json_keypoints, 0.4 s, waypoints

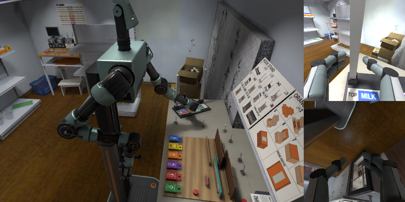R 53 -291 962, -33 -15 -93, 56 -82 -7, 40, tips 0 -29 145, 12 28 147, -12 28 147. L 319 542 946, -54 81 -23, 83 55 0, 40, tips 0 29 146, 12 -28 146, -12 -28 147. Base. Camera 351 -936 1878, -15 82 -55, 99 16 -3
{"right": {"points": [93.0, -274.1, 1073.5, 36.0, -266.8, 964.0, 69.9, -316.2, 959.5], "thumb": [0.0, -29.0, 145.4], "index": [11.5, 27.9, 147.0], "middle": [-11.5, 28.4, 146.7]}, "left": {"points": [383.5, 444.2, 973.3, 343.9, 558.2, 946.3, 294.3, 525.4, 946.2], "thumb": [0.0, 28.7, 145.7], "index": [11.5, -27.6, 146.2], "middle": [-11.5, -28.2, 146.8]}, "base": [0.0, 0.0, 0.000]}

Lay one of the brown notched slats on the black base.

{"right": {"points": [93.3, -274.7, 1073.4, 36.3, -267.2, 963.8, 70.3, -316.7, 959.3], "thumb": [0.0, -28.3, 145.6], "index": [11.5, 27.9, 147.1], "middle": [-11.5, 28.9, 147.2]}, "left": {"points": [402.1, 416.7, 980.7, 362.5, 530.7, 953.7, 312.7, 497.8, 953.6], "index": [11.5, -28.0, 146.2], "middle": [-11.5, -28.1, 146.9]}, "base": [0.0, -0.1, 0.000]}
